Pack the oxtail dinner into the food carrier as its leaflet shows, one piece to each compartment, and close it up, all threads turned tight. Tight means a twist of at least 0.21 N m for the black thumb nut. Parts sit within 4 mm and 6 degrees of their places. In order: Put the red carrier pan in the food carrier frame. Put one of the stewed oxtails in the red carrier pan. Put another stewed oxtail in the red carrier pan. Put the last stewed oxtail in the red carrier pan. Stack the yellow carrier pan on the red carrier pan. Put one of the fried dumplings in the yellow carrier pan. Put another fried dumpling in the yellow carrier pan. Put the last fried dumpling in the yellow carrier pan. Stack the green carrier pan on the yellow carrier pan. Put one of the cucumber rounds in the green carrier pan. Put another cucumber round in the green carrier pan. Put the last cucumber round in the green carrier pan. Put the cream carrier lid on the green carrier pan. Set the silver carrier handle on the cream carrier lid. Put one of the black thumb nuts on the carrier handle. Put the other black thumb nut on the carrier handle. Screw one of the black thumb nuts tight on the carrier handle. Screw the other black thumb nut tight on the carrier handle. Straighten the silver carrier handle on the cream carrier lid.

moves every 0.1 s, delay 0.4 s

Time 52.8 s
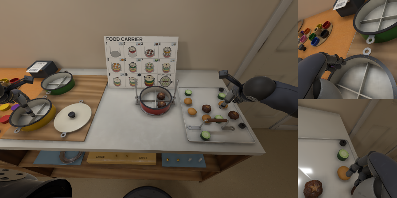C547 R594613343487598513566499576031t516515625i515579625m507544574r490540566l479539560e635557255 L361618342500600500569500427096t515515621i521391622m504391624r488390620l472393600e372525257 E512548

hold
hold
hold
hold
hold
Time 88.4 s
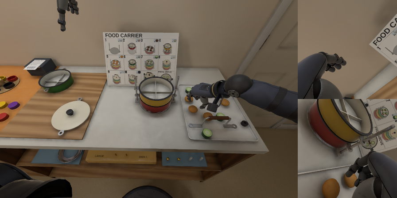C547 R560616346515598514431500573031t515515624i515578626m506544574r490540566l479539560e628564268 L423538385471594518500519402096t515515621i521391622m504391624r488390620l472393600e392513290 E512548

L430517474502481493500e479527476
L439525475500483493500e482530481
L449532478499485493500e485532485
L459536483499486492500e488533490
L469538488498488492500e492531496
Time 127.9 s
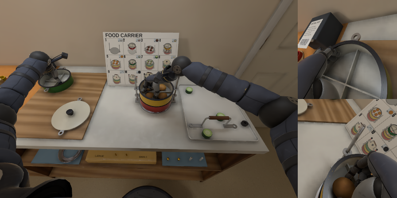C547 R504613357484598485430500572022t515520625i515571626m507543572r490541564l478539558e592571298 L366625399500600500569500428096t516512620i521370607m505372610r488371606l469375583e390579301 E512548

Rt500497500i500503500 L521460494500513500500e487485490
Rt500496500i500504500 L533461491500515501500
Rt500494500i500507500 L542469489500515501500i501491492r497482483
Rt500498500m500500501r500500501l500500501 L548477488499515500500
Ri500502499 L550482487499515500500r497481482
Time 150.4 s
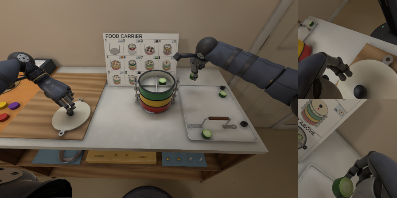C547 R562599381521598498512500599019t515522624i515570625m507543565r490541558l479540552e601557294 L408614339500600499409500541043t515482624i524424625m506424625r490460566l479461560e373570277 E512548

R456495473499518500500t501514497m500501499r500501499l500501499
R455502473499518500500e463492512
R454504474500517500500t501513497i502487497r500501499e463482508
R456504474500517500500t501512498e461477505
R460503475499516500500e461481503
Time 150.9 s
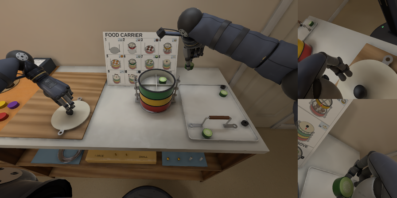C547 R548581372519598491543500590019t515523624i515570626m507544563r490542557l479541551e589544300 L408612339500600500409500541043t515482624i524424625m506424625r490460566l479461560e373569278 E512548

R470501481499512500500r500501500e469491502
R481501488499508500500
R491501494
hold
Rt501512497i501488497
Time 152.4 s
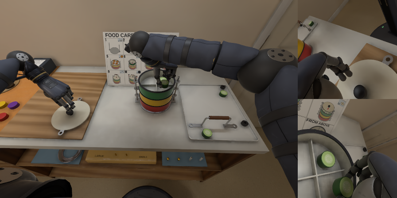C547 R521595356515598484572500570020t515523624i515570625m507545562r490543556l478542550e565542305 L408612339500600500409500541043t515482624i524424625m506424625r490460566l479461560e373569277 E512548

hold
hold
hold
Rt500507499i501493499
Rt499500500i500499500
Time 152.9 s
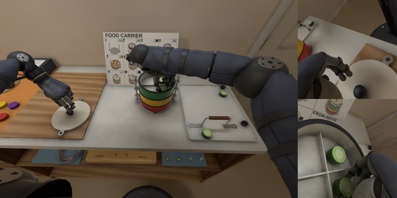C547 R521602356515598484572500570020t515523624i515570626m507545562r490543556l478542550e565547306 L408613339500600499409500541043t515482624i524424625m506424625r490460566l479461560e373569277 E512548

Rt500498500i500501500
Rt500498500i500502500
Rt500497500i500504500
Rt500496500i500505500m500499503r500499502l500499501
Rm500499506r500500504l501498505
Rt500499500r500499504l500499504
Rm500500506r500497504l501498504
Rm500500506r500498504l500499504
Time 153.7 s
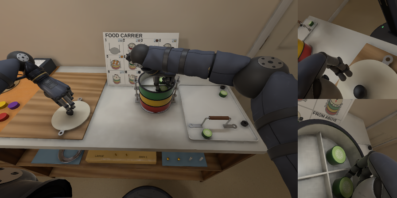C547 R521602356515598484572500570025t515519624i515573626m507545562r490543556l478542550e565547306 L408613339500600500409500541043t515482624i524424625m506424625r490460566l479461560e373569277 E512548

R500493499r500499505l501499504
R500480500l500500503
R504469496502502501500
R511464490504504502500r500500501e516474494
R522473480506507503500e528465489
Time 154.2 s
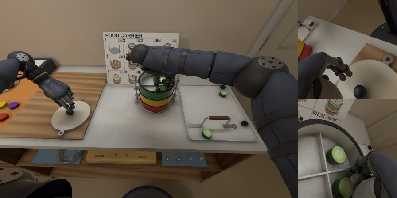C547 R521602356515598484572500570028t515517624i515577626m507544572r490540563l478539557e565546306 L408613339500600500409500541043t515482624i524424625m506424625r490460566l479461560e373569277 E512548

R533492470507509505500m499500501e540466484
R540506463508511506500e546469479
R542511461508511506500e543468475
R542511461508511505500e541475474
R542511461508512505500e543488474
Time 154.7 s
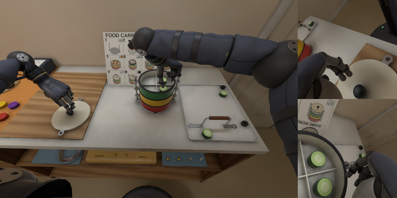C547 R525588352511599489576498565029t515517624i515577626m507544574r490540566l478539559e572535303 L408613339500600499409500541043t515482624i524424625m506424625r490460566l479461560e373569277 E512548

R542512461508512506500e544499474
R542512461508511506500
R541515462507510505500
R538520465506509504500
R528530473504507503500
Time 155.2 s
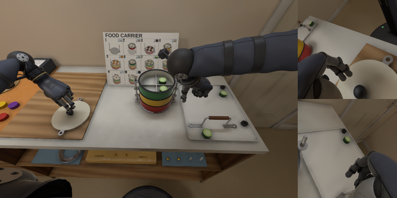C547 R547592332501600505588497548029t515517624i515577626m506544574r490540566l478539559e596522290 L408613339500600499409500541043t515482624i524424625m506424625r490460566l479461560e373569277 E512548

R515542485502503501500
R505543495
R501532500
R500518500
R500507499
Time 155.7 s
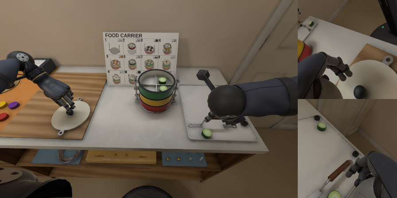C547 R566603314493598519595500532029t515517624i515577626m506544574r490540566l478539559e616529276 L407612339500600500409500541043t515482624i524424625m506424625r490460566l479461560e372569278 E512548

hold
hold
hold
R500507500t500497500i500502500
R500514500
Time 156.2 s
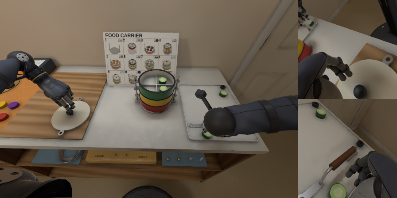C547 R568617313493598519595500532029t515517624i515577626m506544574r490540566l478539559e617538279 L408613339500600500409500541043t515482624i524424625m506424625r490460566l479461560e373569277 E512548

R500518500
R500519500
R500517500
R500512499e500513502
R500506499
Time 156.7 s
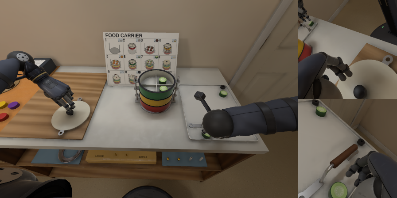C547 R568620313494598519595500532031t515515624i515579626m506544574r490540566l478539559e617540281 L408613339500600500409500541043t515482624i524424625m506424625r490460566l479461560e373569277 E512548

hold
hold
hold
Rt500506500i500491500
Ri500490500
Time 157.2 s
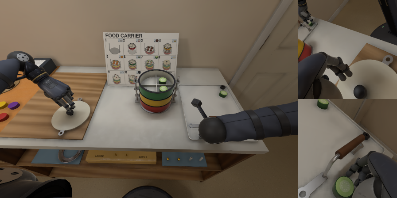C547 R567628313494598519595500532032t515514624i515579626m506544574r490540566l478539559e616547282 L408613339500600500409500541043t515482624i524424625m506424625r490460566l479461560e373569277 E512548

Ri500493499
Rt501504500i500496499
Rt500502500i500495499
Rt501507499i501490499m500500498r500500499l501500499
Rt501513497i502486497m501500497r500500497l501500497
Rt501515497i502485496m501500497
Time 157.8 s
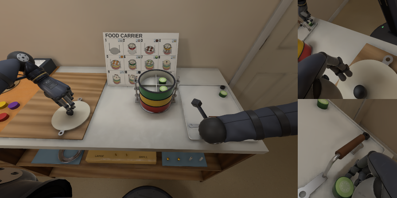C547 R568628313494598519595500532023t515519624i515571626m506544574r490540566l478539559e616547282 L408613339500600500409500541043t515482624i524424625m506424625r490460566l479461560e373569277 E512548

R500493500t501516497i502485496m500500497r500500497l501500497
R500481500500498500500t501515497i501485496m500500497r500500497l501500498
R499467501500496500500m500500497l500500498
R497455503500494500500m500500497r500500497l500500498e506471486
R492451508500493500500e502468488
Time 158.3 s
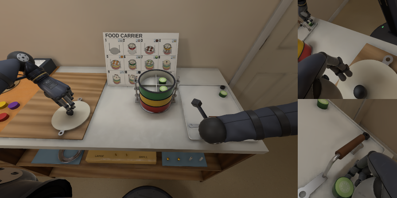C547 R568628313494598519595500532021t515521624i516568625m507544572r490540563l479539557e616547282 L408613339500600500409500541043t515482624i524424625m506424625r490460566l479461560e373569277 E512548

R484453515500493500500m500500497r500501497l500501498e493471496
R475461523500494500500
R469470530500494500500m500500497l500501498
R465478534500493500500m500501498r499501498l500501499
R463482535500493500500e469490521
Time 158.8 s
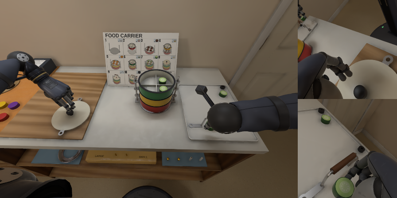C547 R566609314492598519592500539020t515521624i515568625m506544567r490540559l479539554e618535277 L407613339500600500409500541043t515482624i524424625m506424625r490460566l479461560e373569278 E512548

R463484535500493500500e467491520
R463483535501493500500t500515497r500502499l500501499e468493518
R463483535501493500500e468495517
R463484535501494501500e467497516
R463484535500494501500e466499515
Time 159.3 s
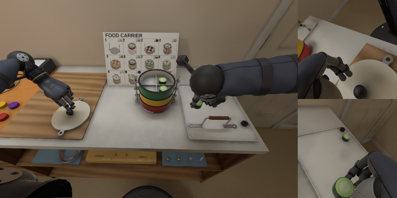C547 R549594330490598517586500550020t515521624i515568625m507545563r490542556l478541551e606526285 L408613339500600500409500541043t515482624i524424625m506424625r490460566l479461560e373569277 E512548

R464484535500493500500e465501514
R463484535501493500500e464500512
R463485535501493500500e462501510
R464489535501494500500e461506510
R465497535501496501500e461522514
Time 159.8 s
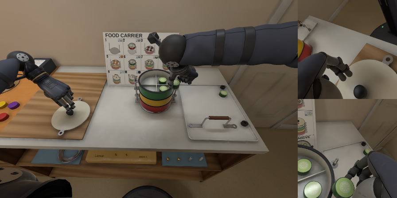C547 R529585349488598515580501560020t514521624i515568625m507545563r490543556l478542550e587524294 L408613339500600500409500541043t515482624i524424625m506424625r490460566l479461560e373569277 E512548

R473506527e471530513
R486514515e484529510
R496513506e496519505
Re501509502
R501501499
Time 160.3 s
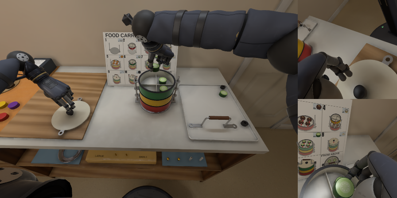C547 R509578369486598513572501569020t514521624i515568625m507545563r490543556l478542550e566528301 L408613339500600500409500541043t515482624i524424625m506424625r490460566l479461560e373569277 E512548

R501500499501500500500
hold
hold
R501514501
R501528501e502524505
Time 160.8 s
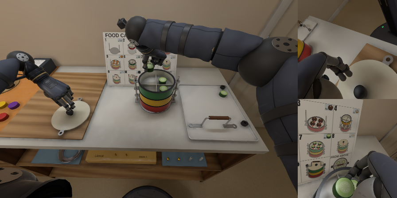C547 R505583372486598514572501569020t514521624i515568625m507545563r490543556l478542550e562536304 L407613339500600500409500541043t515482624i524424625m506424625r490460566l479461560e373569277 E512548

R501536501e503530505
R501536501e502530504
R500529500e502525502
R500519499e501516501
R500509499e501507500
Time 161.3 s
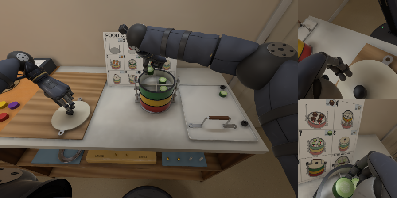C547 R505589373486598515572500569020t514521624i515568625m507545563r490543556l478542550e563541305 L408613339500600500409500541043t515482624i524424625m506424625r490460566l479461560e373569278 E512548

Re500502500
R500500500
hold
Rt501511498i502489498
Rt500504499i500496499
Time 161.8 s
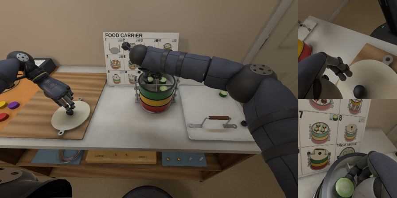C547 R505602373486598515572500569020t514521624i515568625m507545563r490543556l478542550e563552306 L408613339500600500409500541043t515482624i524424625m506424625r490460566l479461560e373569277 E512548

Rt500499500i500501500
Rt500498500i500502500
Rt500497500i500503500
Rt500496500i500503500
Rt500496500i500505500m500499505r500498504l500498504
Rt501496500m500498507l500499503
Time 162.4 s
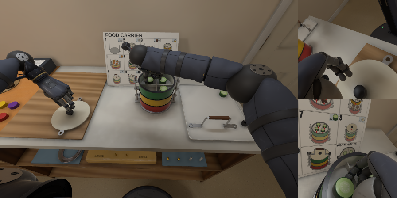C547 R505602373486598515572500569023t514519624i514570625m507545563r490543556l478542550e563552306 L408612339500600500409500541043t515482624i524424625m506424625r490460566l479461560e373569277 E512548

Rm500499507r500498507l501498505
Rm500500506r500500504l501499502
R500498499500499500500r500500504l500500502
R500487500500497500500t500498500r500500502l500500502
R501473500500494500500m500500501r500500502
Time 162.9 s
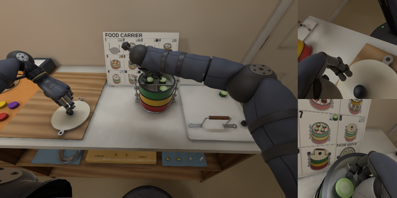C547 R505602373486598515572500569029t515516624i515576625m507543569r490541559l478541554e563552306 L408612339500600500409500541043t515482624i524424625m506424625r490460566l479461560e373569277 E512548

R505460500500491500500t499501500r500500502
R512454500500488500500t499503500l500500502
R526460500500487500500r500499501
R540473501500488501500t500502500l501500501e546487489
R550490502500488501500l501500501
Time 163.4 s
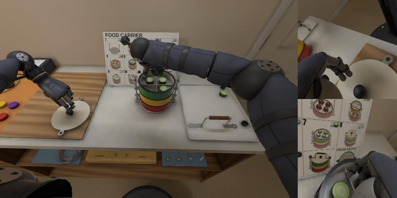C547 R506594373485598514567500574031t515514624i515576625m507543574r490541565l478539557e565549306 L408613339500600499409500541043t515482624i524424625m506424625r490460566l479461560e373569277 E512548

R554504502500487500500
R554511501500487500500
R553511501500488501500e547511478
R553511501500488501500
R553511501500487500500
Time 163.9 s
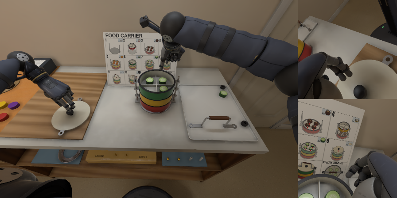C547 R524580373482598510549500587028t515517624i515576625m507543574r490540566l479539559e584542301 L408613339500600500409500541043t515482624i524424625m506424625r490460566l479461560e373569277 E512548

R553511501500487500500
R554511502500488500500
R554512502500488500500e525510477
R553511502500487500500e522509477
R553511501500487501500e519510480
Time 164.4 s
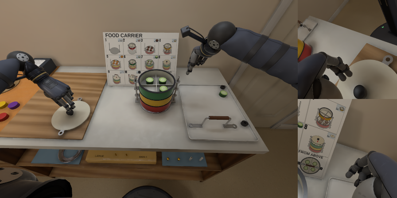C547 R553586373480598505526500597028t515517624i515576625m507543574r490540566l479539560e609549289 L408613339500600500409500541043t515482624i524424625m506424625r490460566l479461560e373569277 E512548

R554511501500488501500e514511483
R554513501500488500500e509511489
R552514502500488500500e505510492
R548520501501490500500
R542529501501493499500
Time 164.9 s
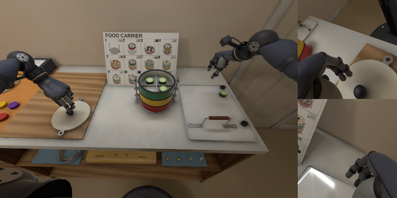C547 R582592374478598500503500600028t515517624i515576625m507543574r490540566l479539560e622555276 L408613339500600500409500541043t515482624i524424625m506424625r490460566l479461560e373569277 E512548

R531538501500496499500
R520542500
R510535500
R503523500
R500511500
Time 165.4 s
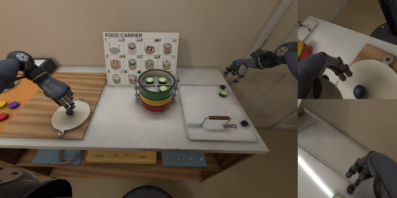C547 R607604374478598497486500599028t515517624i515576625m507543574r490540566l479539560e625562273 L408613339500600500409500541043t515482624i524424625m506424625r490460566l479461560e373569277 E512548

hold
hold
R500506500t500497500i500504500
R500513500
R499519500
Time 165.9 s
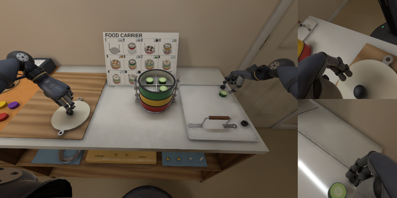C547 R611617374478598497485500599028t515517624i515576625m507543574r490540566l479539560e623569273 L408613339500600500409500541043t515482624i524424625m506424625r490460566l479461560e373569277 E512548

R500520500e498506500
R500517500
R500512500
R500506499
hold
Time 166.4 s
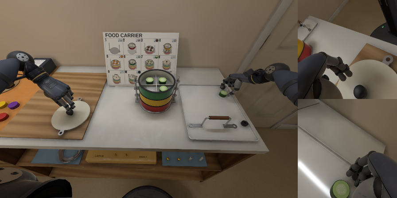C547 R611623374479598497485500599032t515514624i515580625m507543574r490540566l479539560e622571273 L408613339500600500409500541043t515482624i524424625m506424625r490460566l479461560e373569277 E512548

hold
R500500500
Rt500505500i500496500 L500502500
Rt500506500i500489500 L500511500
L500520499
Rt500504500i500494500 L500523499
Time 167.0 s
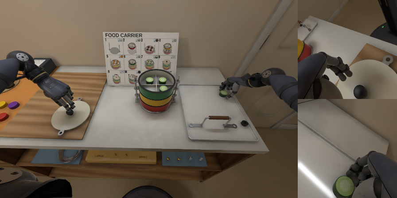C547 R611628374479598497485500599032t515514624i515580625m507543574r490540566l479539560e622573274 L408612339500600500409500541043t515482624i524424625m506424625r490460566l479461560e373569277 E512548

Rt500499500i500499500 L500520500
Rt500504500i501494499r500500499l500500499 L500511500
Rt501507499i502491498m500500497r500500497l500500497
Rt501506499i501494499 L500500500
Rt501508499i501493499m500500497r500500497l501500497
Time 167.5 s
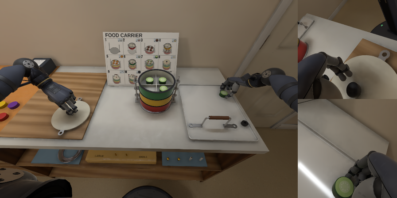C547 R611628374479598497485500599023t515519624i515571626m507543574r490540566l479539560e622573274 L407621339500600499409500541043t515482624i524424625m506424625r490460566l479461560e373571277 E512548

Ri500493499m500500497r500500497
R500497500m500500497r500500497l500501498
R500487500500498500500i501492498m500500497r500500497l500500498
R500473500500496500500t500508499m500500497l500500498
R500459500500495500500m500500497r500501498l500501498
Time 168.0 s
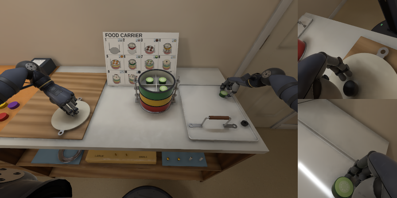C547 R611628374479598497485500599021t515520624i515569625m507543570r490540562l479540556e622573274 L407622339500600500409500541043t515482624i524424625m506424625r490460566l479461560e373572277 E512548

R498450500500493500500m500500497
R491447498500492500500t501509498i501492498m500501498r500501498l500501498e500477505
R482450497500493500500m500501498e501475503
R470459495500493500500t501510498r500501499l500501499
R459469493499492500500i501491498m500501499r499501499
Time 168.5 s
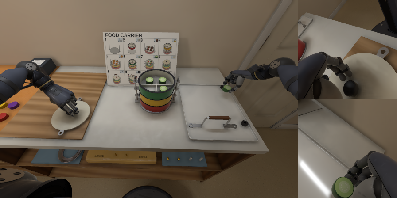C547 R611614374479598496479500598021t515520624i515569625m507543565r490540559l479541553e622569274 L407622339500600500409500541043t515482624i524424625m506424625r490460566l479461560e373572277 E512548

R452479492499492500500r499501499
R448486492500492501500t501511498i501489498r499501499
R447489491500492501500t501513498i501488497r500501499
R447490491500492500500t502514498i502487497e494493507
R447489491500493500500t502514497i502486496
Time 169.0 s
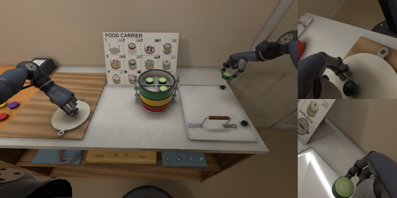C547 R596592372480598492465500594021t515521624i515569625m507545563r490542557l478542551e623559276 L407623339500600499409500541043t515482624i524424625m506424625r490460566l479461560e373572277 E512548

R447489491500493501500r500501500
R447490491500492501500t501514497i502486497
R447490491500492500500
R447489491500492500500
R447489491500492500500e479491518
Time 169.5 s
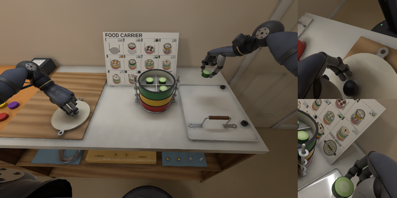C547 R567586367481598490452500588021t516521624i515568625m507545563r490543556l478542551e620556279 L407622339500600500409500541043t515482624i524424625m506424625r490460566l479461560e373572277 E512548

R447489491500493501500e479490516
R447489491500493501500
R448490491500492500500
R448491491500493500500
R450499491500495500500
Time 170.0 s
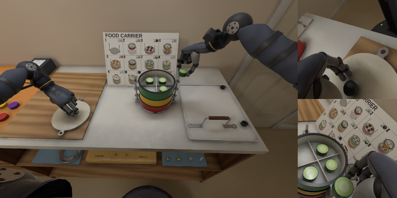C547 R538581363483598487440500580021t516521624i516568625m507545563r490543556l478542551e610554288 L407623339500600500409500541043t515482624i524424625m506424625r490460566l479461560e373572277 E512548

R454506492500497500500e474498513
R470513495e485502507
R488516498e496506502
R498511499500500501500
hold
